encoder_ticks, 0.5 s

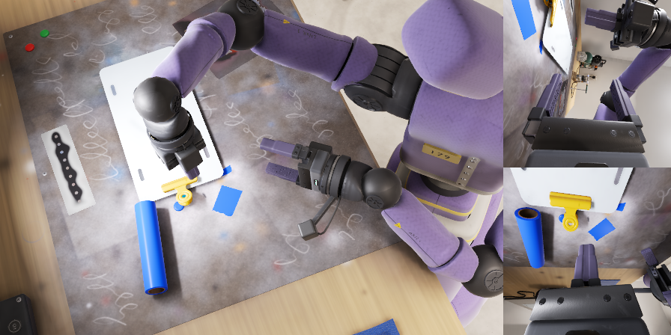R joints 0 109 26 82 117 -102 -57, 331 -379 90, 6 17 -98, -87 49 3, 0. L joints 68 -9 -67 108 39 -40 110, 264 -269 97, 5 -100 -7, 0 -7 100, 68. Torso joints 200. Camera 716 -23 1053, -39 -25 -89, -42 91 -7
2043,3288,2348,2983,3378,885,1399,0,2826,1950,1284,3282,2494,1594,3296,68,200

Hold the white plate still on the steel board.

2033,3283,2344,2987,3374,894,1398,0,2825,1953,1282,3279,2495,1600,3295,68,201
